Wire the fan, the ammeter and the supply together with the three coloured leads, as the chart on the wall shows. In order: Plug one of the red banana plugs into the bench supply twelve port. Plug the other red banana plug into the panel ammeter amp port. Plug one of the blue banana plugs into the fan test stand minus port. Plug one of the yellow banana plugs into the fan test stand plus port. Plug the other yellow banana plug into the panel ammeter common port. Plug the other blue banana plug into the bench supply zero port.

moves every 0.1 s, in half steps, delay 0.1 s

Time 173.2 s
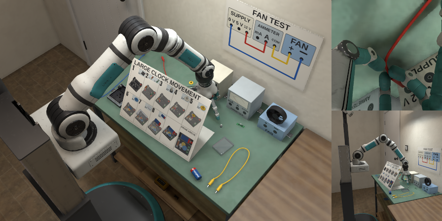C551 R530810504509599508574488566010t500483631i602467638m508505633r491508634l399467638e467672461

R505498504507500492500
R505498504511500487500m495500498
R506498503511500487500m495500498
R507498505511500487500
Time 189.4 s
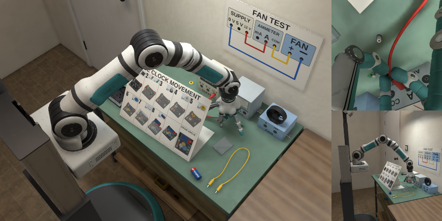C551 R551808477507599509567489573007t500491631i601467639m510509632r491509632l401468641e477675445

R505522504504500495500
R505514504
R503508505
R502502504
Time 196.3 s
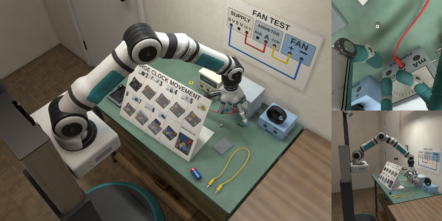C551 R552786479504600503569495572028t500478633i613464629m513518633r487518633l387464629e470666445

R475472533497496504500t500497500m502502500r498503500
R460482545498494501500
R442488557498494501500
R431486567499492503500
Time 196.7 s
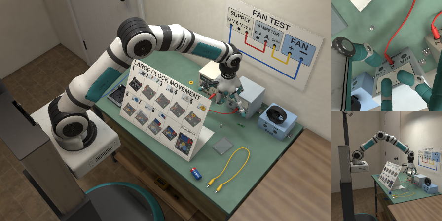C551 R545780487502600501567498574033t500475633i613464629m515519633r485520633l387464629e466662449

R423486574501492502500
R422486575500492500500
R420490575500492500500
R422494579501492502500
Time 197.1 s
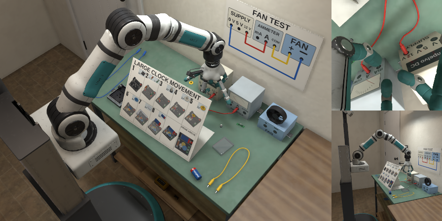C551 R529778502501600500562499578034t500475633i613464629m515520633r485520633l387464629e457658455

R424496580501494502500
R425498582500494500500
R425500582500492500500
R425500582501492502500
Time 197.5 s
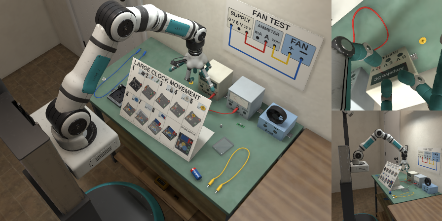C551 R513778520501600500558499581034t500475633i613464629m515520633r485520633l387464629e450657463

R427500581501492502500
R427500581501492502500
R424500580501492502500
R424502580502494499500
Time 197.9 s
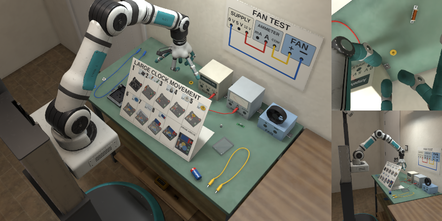C551 R497778538500600500553500585034t500475633i613464629m515520633r485520633l387464629e444659471

R427506581502494499500
R429510580501492502500
R430518577501492502500
R430524577502492499500
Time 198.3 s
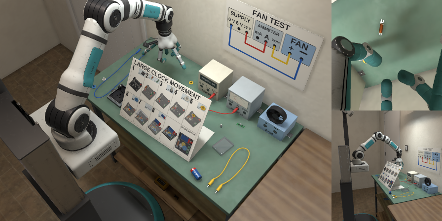C551 R481780555500600500549500587034t500475633i613464629m515520633r485520633l387464629e438665480

R431530576502492499500
R431536576501492502500
R433538575501492502500
R433538575503492501500
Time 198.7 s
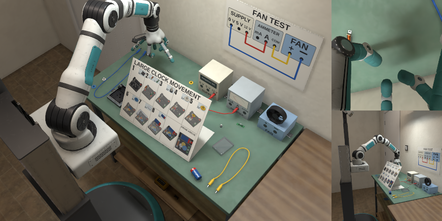C551 R466788572500600499544501590034t500475633i613464629m515520633r485520633l387464629e432676491

R434536573502494499500
R437534569502494499500
R445528560503494501500
R457522547503494501500
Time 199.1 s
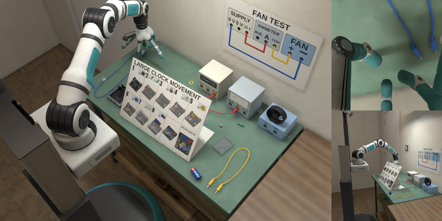C551 R452796588501600500539500592034t500475633i613464629m515520633r485520633l387464629e427690500

R471516531
R481510519
R490502507
hold
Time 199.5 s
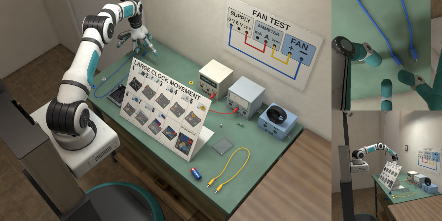C551 R446799595501600500538500593034t500475633i613464629m515520633r485520633l387464629e424697502

hold
hold
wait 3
R502496495
hold
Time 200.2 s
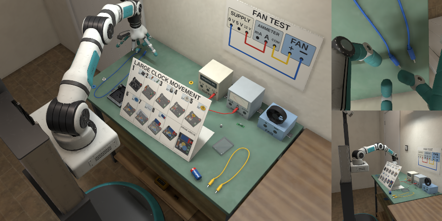C551 R446799595501600500538499593034t500475633i613464629m515520633r485520633l387464629e424696502

hold
R499498498
R499500498
R501510497500498500500
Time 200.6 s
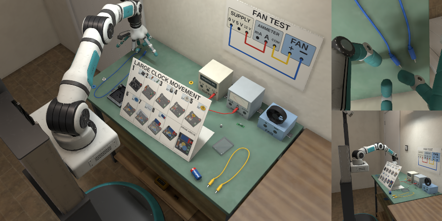C551 R446799594501600500538499593034t500475633i613464629m515520633r485520633l387464629e424697502

R503526496
R503550496500496500500
R504564498500494500500
R504562498
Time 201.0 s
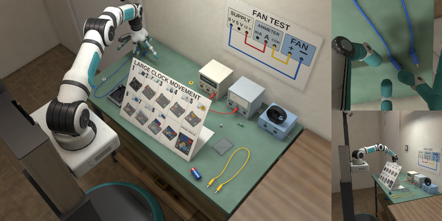C551 R446807594500600500535500594034t500475633i613464629m515520633r485520633l387464629e425704504

R504552498501498502500
R501536497501498502500
R500522496
R499510498
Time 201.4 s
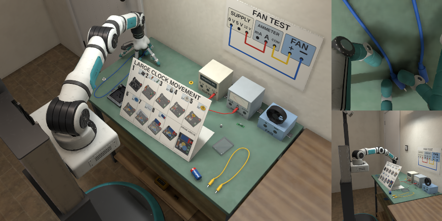C551 R447818595500600500533500594034t500475633i613464629m515520633r485520633l387464629e426711504

R500506496
R500504496m500501500
Rr501500500
Rt500502500m499499500r501499500
Rt500504501m497497501r503497501
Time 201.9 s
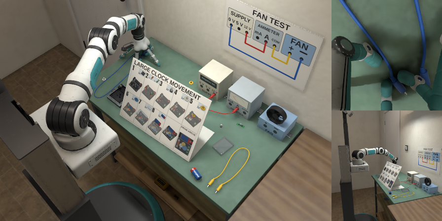C551 R447818595500600500533500594034t500476632i613464629m515520632r485520632l387464629e426712505

hold
Rt500504501m497497501r503497501
Rt500504500m497496500r503496500
Rt500504500m497496500r503496500
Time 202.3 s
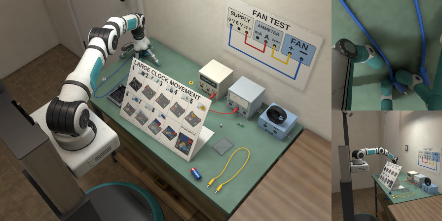C551 R447818595500600500533500594025t500481632i613464629m512516633r488517633l387464629e426712505

Rt500504500m497496500r503496500
Rt500504500m500501500r503496500
Rt500504500r504496500
Rt500504500m500502500
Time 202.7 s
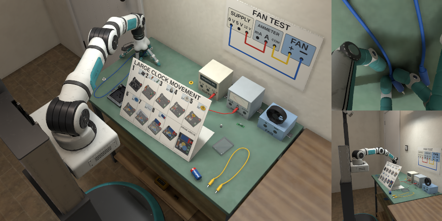C551 R447818595500600501533500594016t500486632i613464629m511514632r490512632l387464629e426712504

Rt500503501r503497501
Rt500499500m499500500r501501500
Rt500501499i498501502m498498499r502500499l504501504
Rt500501498i494502505r501500498l506502505
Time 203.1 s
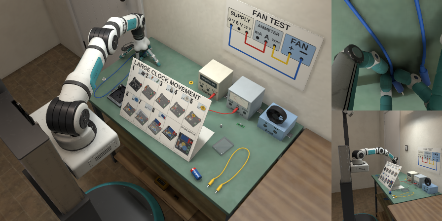C551 R447818595500600500533500594012t500489632i613464629m512514632r492510632l387464629e426712505

Ri493502506m497498499r502499499l506502505
R499496494i494502505l506502505
R499490494i494502505l506502505
R500482496i494502505l506502505
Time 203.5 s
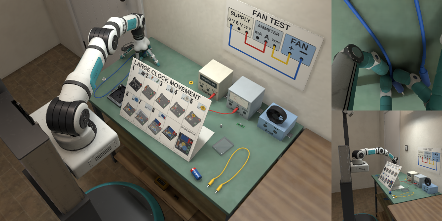C551 R447818595500600500533500594010t500490630i608465634m511513632r492509631l392465633e426711504

R499474498t500501500i494502505l506502505
R499466498i495501503l506502504
R500460496i498500501l504501503
R500458496m498498499l502500501
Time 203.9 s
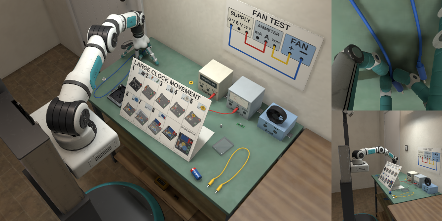C551 R447813595500600500533500594010t500491630i600468640m511513632r492509631l400468639e426706504

R501458497i497501502l502500501
R499474498m497498499l501500501
R499488498r502499499l502501501
Rl501500500
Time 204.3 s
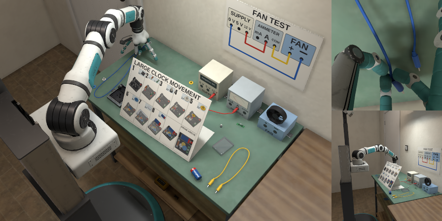C551 R447806595500600500533500594009t500491630i598468641m511512632r492509631l401468640e425702503

Rr503499499l499500499
Rt500501500l501501501
Rl503501502
Rl503501502
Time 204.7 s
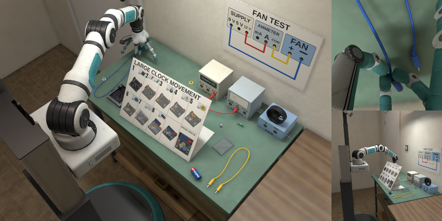C551 R447807595500600500533500594008t500491630i597468641m510512632r492508631l402468641e425702503

Rl501500500
R503490496507500496500
R503484496513500495500l501500500
Rl502501501
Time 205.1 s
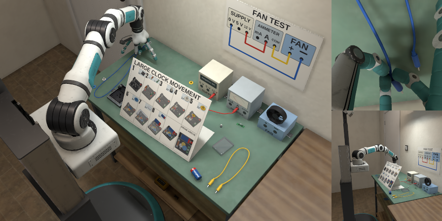C551 R447806595501600503533497594008t500492630i597468641m510512632r492508631l404469642e425697502

R501494497
hold
hold
hold
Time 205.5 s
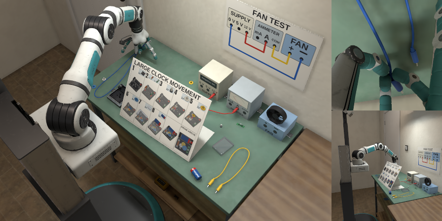C551 R447805595502600506533494594008t500492630i597468641m510512632r492508631l406470643e425696502

R501488497506500499500l501500500
R504476498512500496500
R509458500510500497500
R513446502506500499500
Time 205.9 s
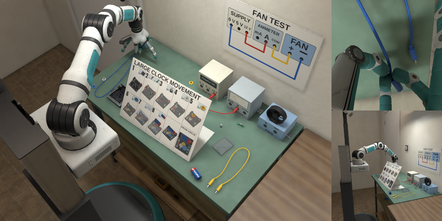C551 R448800595503599511533488594008t500492630i597468641m510512632r492508631l407470643e425690500

R516430505504500500500
R519414506504500498500
R523396506504500498500
R529384503504500498500
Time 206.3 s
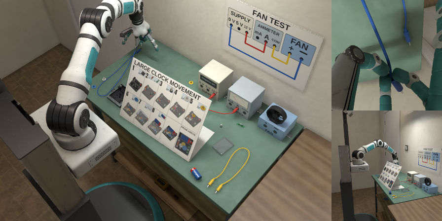C551 R452786597504599514533486593008t500492630i597468641m510512632r492508631l407470643e426682496

R534378496504502498500
R539378489504502498500
R544380480504502498500
R546382472504502498500
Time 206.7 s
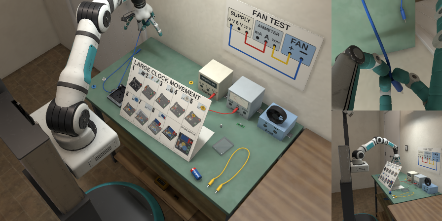C551 R460761597505598517534482593008t500492630i597468641m510512632r492508631l407470643e428672490

R551390460502504499500
R557402450502504499500
R562418441501504497500
R566428432499504498500
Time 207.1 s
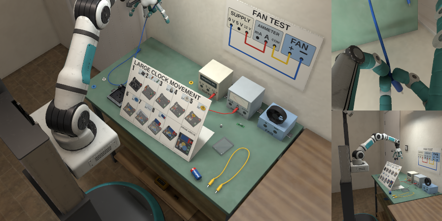C551 R471739588507598519536480591008t500492630i597468641m510512632r492508631l407470643e430661481

R569444421499504498500
R575458414499504498500
R577472406497504499500
R580484402496504500500
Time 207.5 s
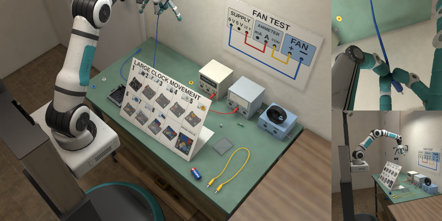C551 R487728572508598518538480590008t500492630i597468641m510512632r492508631l407470643e434653469

R580494398496504500500
R579502396496504500500
R578508394496506500500
R576514395496506500500
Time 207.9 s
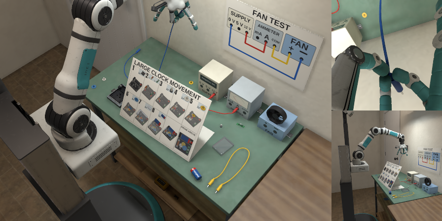C551 R504728551509598515541482590008t500492630i597468641m510512632r492508631l407470643e438648460

R573518394496504500500
R573524394494504501500
R573528392494504501500
R571532393495504503500
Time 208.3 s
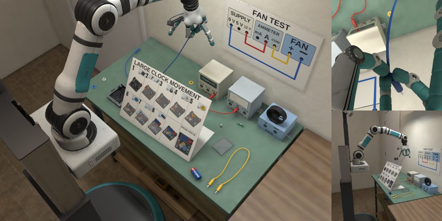C551 R520733529508599512544486589008t500492630i597468641m510512632r492508631l407470643e443647452

R571534393496504502500
R570538396496504502500
R569544399496504502500
R567548400496504502500
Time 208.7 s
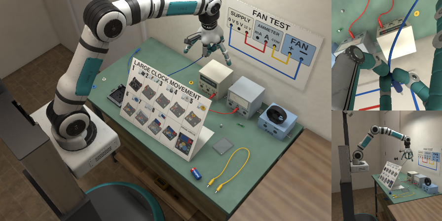C551 R535741507506599509547489588007t500492630i597468641m511512632r492508631l407470643e451649447

R566554401496504502500
R565558403496504502500
R564564406498504501500
R563566409500506500500
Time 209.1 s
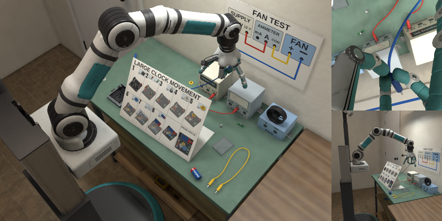C551 R550753486504600507549492587007t500492630i597468641m510512632r492508631l407470643e461655442

R561568410
R562570411497504499500
R562574416497504499500
R561578419500504500500
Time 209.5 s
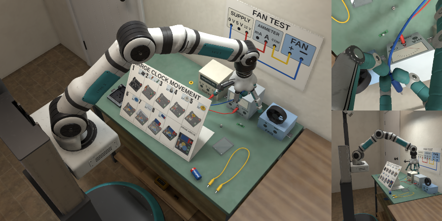C551 R564769467504600506552493585007t500492630i597468641m510512632r492508631l407470643e473666437

R560580421500504500500
R559582427499504498500
R553580437501504497500
R546578445
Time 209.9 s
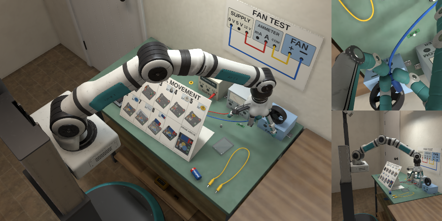C551 R577786451503600506554493584007t500492630i597468641m510512632r492508631l407470643e485683431

R538574456503502496500
R531570468504502495500
R524558481504502495500
R517548489504502495500
